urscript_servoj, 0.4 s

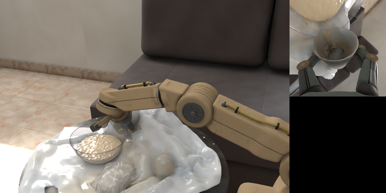R joints 4 62 46 -73 75 32, 533 -196 621, 21 -73 -66, 73 -33 60, 58, tips 0 -39 122, 10 33 123, -10 33 123. Torso joints 83. Camera 139 606 1164, 33 -82 -47, -93 -36 -4
servoj([0.0748, 1.0756, 0.8011, -1.2769, 1.3024, 0.5586])
rq_move(116)
set_thumb([0.000, -0.039, 0.122])
set_index([0.010, 0.033, 0.123])
set_middle([-0.010, 0.033, 0.123])
set_torso([0.083])

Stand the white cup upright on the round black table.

servoj([0.1352, 0.9555, 0.9199, -1.0795, 1.1426, 0.5977])
rq_move(152)
set_thumb([0.000, -0.027, 0.121])
set_index([0.010, 0.024, 0.122])
set_middle([-0.010, 0.024, 0.122])
